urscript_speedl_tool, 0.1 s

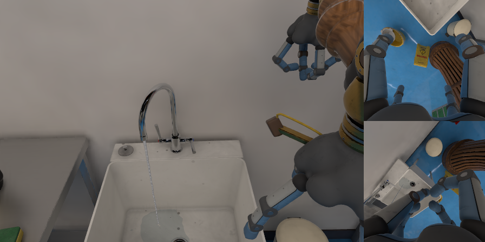R 345 379 717, 0 100 0, 0 0 -100, 1, tips 0 9 174, 29 1 141, 0 30 144, -29 0 141. L 201 385 228, 0 100 0, 1 0 100, 195, tips 0 110 179, 110 0 179, 0 -110 179, -110 0 179. Camera 1641, -3 60 80, 100 4 0

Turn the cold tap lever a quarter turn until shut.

speedl(in_tool([0.000, 0.000, 0.000, 0.00, 0.00, 0.00]), a=5) # right
rq_move(237) # right
set_thumb([0.000, -0.011, 0.002]) # right
set_index([0.046, -0.008, 0.029]) # right
set_middle([-0.004, -0.002, -0.044]) # right
set_ring([-0.046, 0.004, 0.029]) # right
speedl(in_tool([0.000, 0.000, 0.000, 0.00, 0.00, 0.00]), a=5) # left
rq_move(0) # left
set_thumb([0.000, 0.000, 0.000]) # left
set_index([0.000, 0.000, 0.000]) # left
set_middle([0.000, 0.000, 0.000]) # left
set_ring([0.000, 0.000, 0.000]) # left
